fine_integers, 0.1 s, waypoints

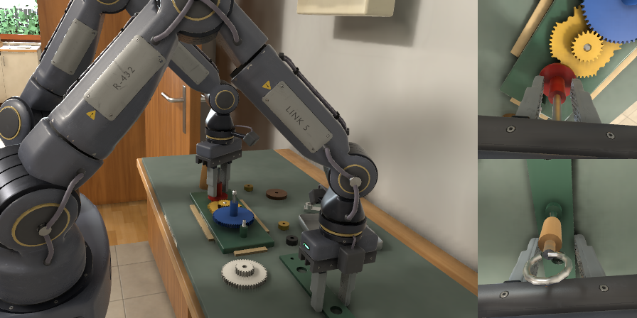R 487 -328 909, 0 0 -100, 100 -7 0, 40. L 450 82 941, 0 0 -100, -89 -45 0, 31. Base. Camera 106 -772 1330, 40 86 -32, 91 -40 5
48662,-32815,90854,-22992,-21388,-15,3971,44987,8188,94078,-26715,16455,23,3145,0,0,0

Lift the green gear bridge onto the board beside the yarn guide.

48635,-32798,90914,-22995,-21411,6,3365,44994,8174,94086,-26717,16456,20,3145,67,63,1
